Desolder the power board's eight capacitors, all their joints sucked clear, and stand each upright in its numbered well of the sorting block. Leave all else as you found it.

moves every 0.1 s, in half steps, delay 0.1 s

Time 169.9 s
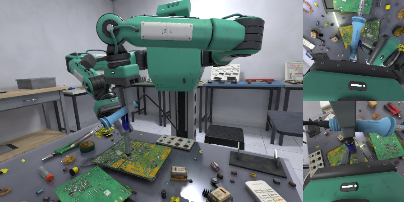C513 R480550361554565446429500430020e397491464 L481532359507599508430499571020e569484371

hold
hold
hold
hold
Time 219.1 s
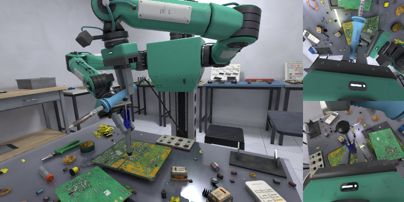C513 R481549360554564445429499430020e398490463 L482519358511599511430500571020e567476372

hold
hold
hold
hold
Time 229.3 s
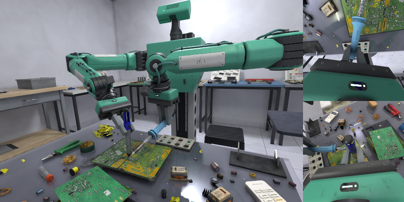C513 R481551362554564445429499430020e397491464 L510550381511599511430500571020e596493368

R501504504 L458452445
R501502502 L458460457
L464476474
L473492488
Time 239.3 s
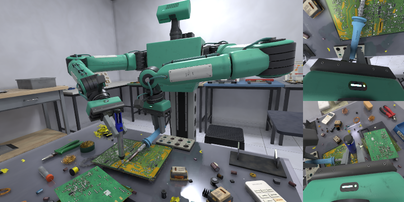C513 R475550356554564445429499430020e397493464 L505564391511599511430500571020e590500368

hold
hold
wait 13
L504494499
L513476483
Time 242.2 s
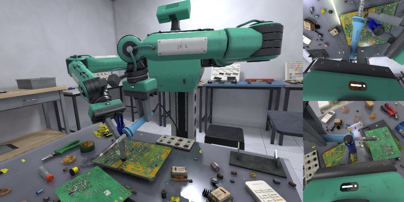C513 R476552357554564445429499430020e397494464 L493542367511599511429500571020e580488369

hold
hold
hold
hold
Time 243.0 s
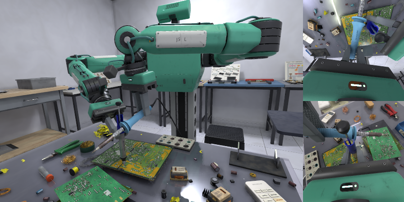C513 R476551357554564445429499430020e397493464 L492534363511599511430500571020e578485369

R495486498 L463428454
R494486496 L451430456
L442446473e422468525
L442472492e429478527
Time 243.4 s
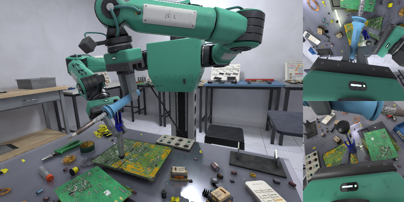C513 R475549356554564445429499430020e397493464 L481520354511599511430500571020e565477373

L463506502
L489532504
L503546503
L505548502
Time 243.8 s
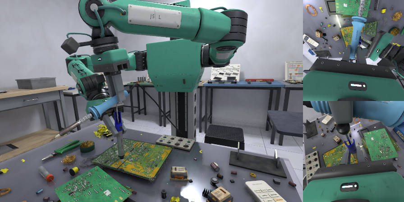C513 R475550356554564445429499430020e397493464 L476525354511599511430500571020e560479374

R503492501 L503548503
L501544504
L503530503
hold
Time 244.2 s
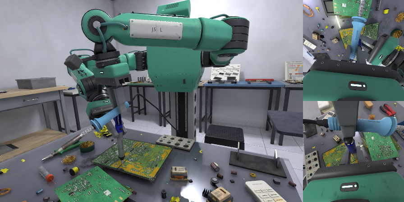C513 R475551356553565446429500430020e397494464 L476531354510599511430500571020e560483374

hold
hold
hold
hold
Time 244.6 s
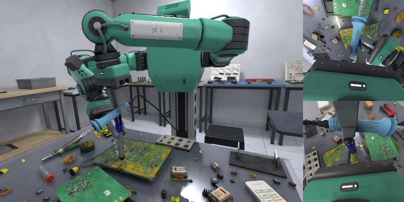C513 R475550356553565445429499430020e397494464 L476531354510599511430499571020e561483374

hold
hold
hold
hold
L503500503
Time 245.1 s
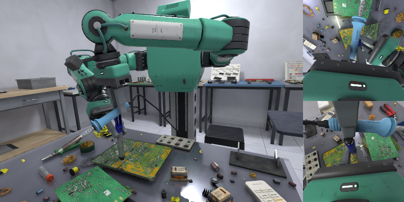C513 R475550356553565445429499430020e397494464 L476531354510599511430499571020e561483374

L505486502
L513480502
L523480498
L538484493e529488492
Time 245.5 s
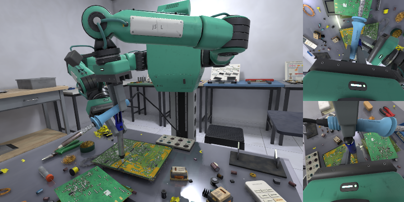C513 R475548356554563444429498430020e397493464 L478528354511599510430500571020e562481373

L547488496
L555498513
R504500501 L558508533
R504500501 L559518543
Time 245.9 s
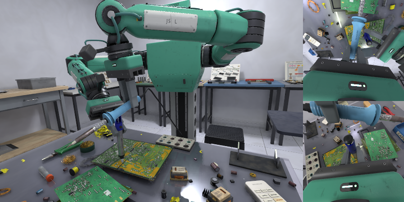C513 R475549356554564445429499430020e397493464 L488527355511599510430500571020e575481370

L557524548
R503500501 L552536554
L547548556e547522494
R504500501e506498492 L542558560
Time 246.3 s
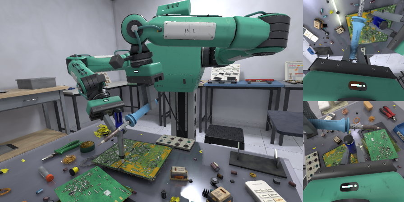C513 R476549356554564445429499430020e398494464 L500534366511599510430500571020e588485368

L534562562
L529566564
R503500501 L524566564
L517558555
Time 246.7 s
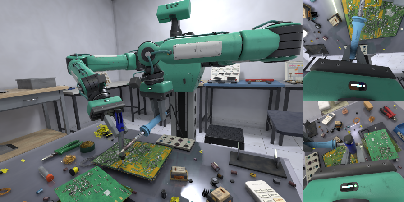C513 R476549356554564445429499430020e398492463 L507549379511599510430500571020e594493368

L508548548
L500538538
L496530527
L495520516
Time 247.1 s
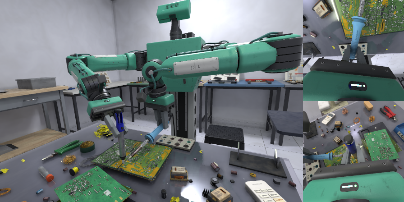C513 R476549355554564445429499430020e398492463 L508559388511599511430500571020e593498368

L493514509
L495506504
hold
hold
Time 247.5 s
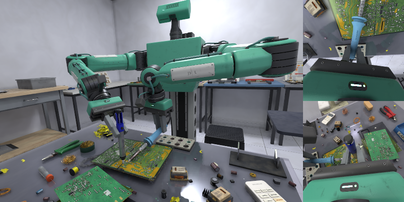C513 R476549355554564445429499430020e398492463 L506562390511599511430500571020e592499368

R503498503
hold
hold
L499500503
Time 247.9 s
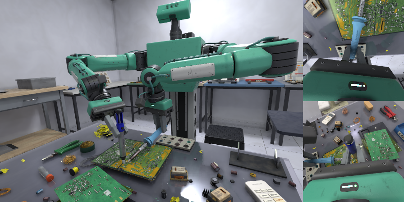C513 R477549356554564445429499430020e398492463 L506562390511599511430500571020e592499368

L499504503
L501504502
L501504504
hold
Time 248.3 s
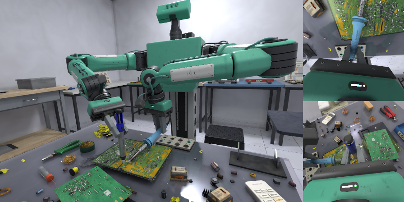C513 R476549356554564445429499430020e398492463 L506563390511599511430500571020e591500368

hold
L503498501
hold
hold
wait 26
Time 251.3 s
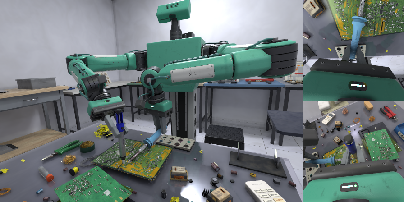C513 R477549356554564445429499430020e398492463 L506564390511599511430500571020e592500368

hold
hold
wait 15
L504494499
L514476485
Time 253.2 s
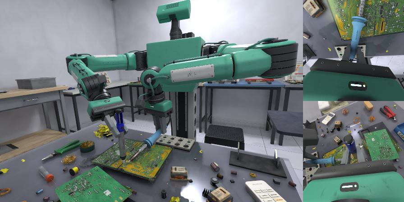C513 R476549356554564445429499430020e398492463 L506564390511599511430500571020e592500368

L520456466
R506504506 L508444451
R510510511 L492444441
R508510510 L474444437e478470499
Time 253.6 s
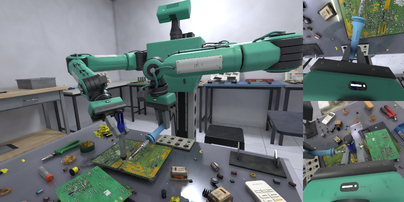C513 R478551356554564445429499430020e398493463 L508553380511599511430500571020e595495368

R504506505 L465448440e466468499
R503504503 L458450447
R501502502 L458460457
R501500502 L463474473
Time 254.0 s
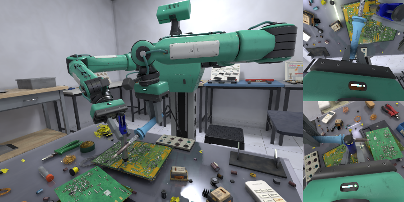C513 R478552357554564445429499430020e398493463 L499543368511599511430500571020e586489368

L473492488
L478498503
L482498515
L490498514
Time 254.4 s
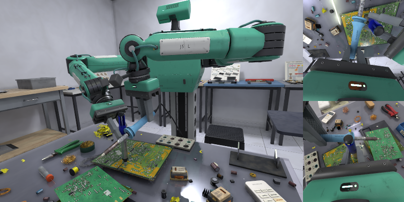C513 R478552357554564445429499430020e398493463 L494542367511599511429500571020e581489369

L496498508
hold
hold
hold
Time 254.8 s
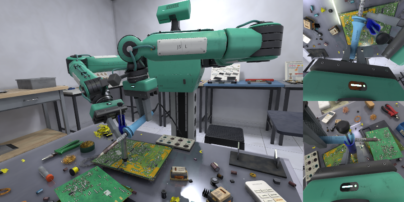C513 R478552357554564445429499430020e398494463 L493542367511599510429501570020e580489369

R504496501 L501474489
R504492501 L502450476
R502488499 L493436467
R499486498 L482434460e467464507
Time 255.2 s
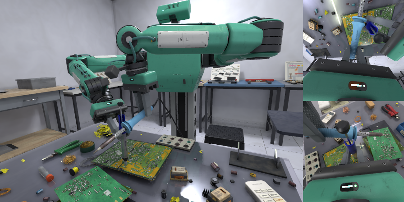C513 R478551357554564445429499430020e398493463 L493534363511599511430500571020e579485369

R494486496 L463426454e448460514
R494486496 L448426454e429462520
L442446473e419470524
L443474494
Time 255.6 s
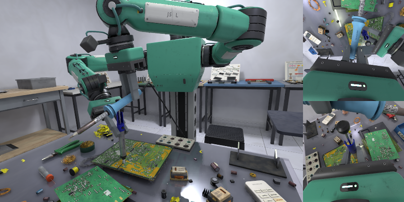C513 R477549356554564445429499430020e398492463 L482519354511599511430500571020e566476373

R503496501 L463508504
L489532504
L503544501
R504498501 L504548501
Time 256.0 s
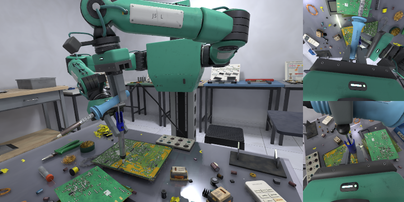C513 R477549356554564445429499430020e398493463 L477524354511599511430500571020e561479374

L503548503
L501544504
L501530504
hold
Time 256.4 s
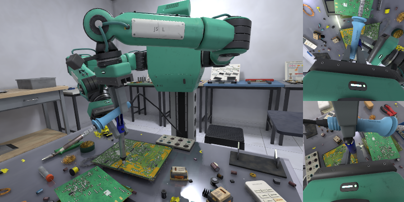C513 R477550356553565446429500430020e398493463 L477531354511599511430500571020e561483373

hold
hold
hold
hold
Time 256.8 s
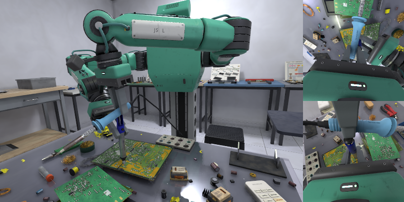C513 R477551356553565446429500430020e398493463 L477531354511599511430500571020e561483373

hold
hold
hold
hold
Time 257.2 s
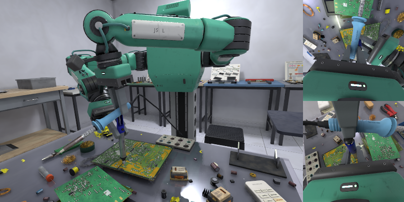C513 R477551356553565446429500430020e398493463 L477531354511599511430500571020e561483373

hold
L503498503
L505486502
L507480502
R499496504 L511478501
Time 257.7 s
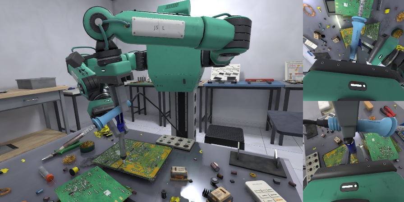C513 R477549355554564445429499430020e398492463 L478528354511599511430500571020e562482373

R498500507 L522480501e516490497
R497500510 L533486503e529490492
R496496512 L539490508
R494496515 L538494519
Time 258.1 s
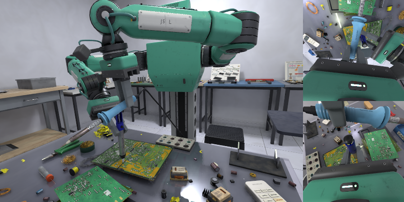C513 R476549357554564445429499430020e397492464 L484526354511599510430500571020e568480372

R492494520 L537498540
R490494525 L535506558
R488494527 L534514567
R486494528 L530520570e530508494
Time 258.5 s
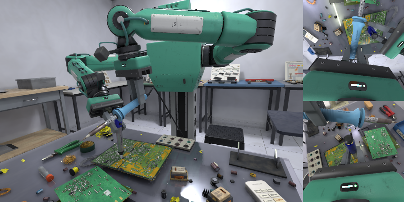C513 R473548361553564445429499430020e394491469 L491528365511599510430500571020e578482369

R486496528 L525530572
R484498529e487498524 L522540575
R486502528 L519550578
R488502527 L514554578
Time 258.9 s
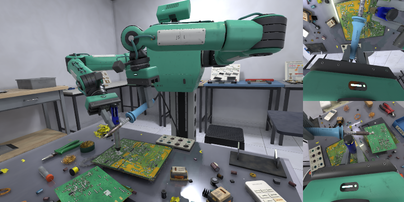C513 R469548367554564445429499430020e391491474 L496537381511599510430501571020e583486369

R488504527 L510558579
R488504525 L508562580
R490504520 L506558572
R493502515 L502552561e488528502
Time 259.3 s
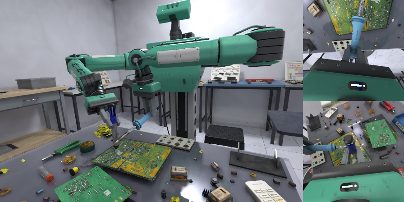C513 R466549372554564445429499430020e388492480 L497550398511599510430501571020e581494369

R496502512 L502548554e484526503
R499500509 L501540546e482522504
R500500506 L498530532
L495518516
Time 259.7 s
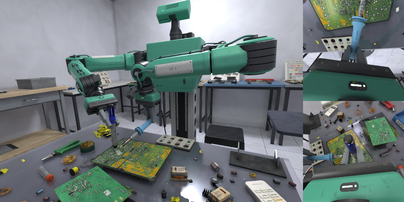C513 R465550374554564445429499430020e388492481 L497560407511599511430500571020e577498369

L494512508
L493510505501500502500
hold
L501500502
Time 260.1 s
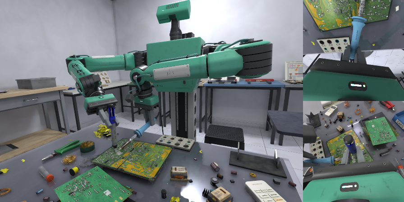C513 R465550374554564445429499430020e388492482 L495562408511599511430500571020e576500370

hold
hold
hold
hold
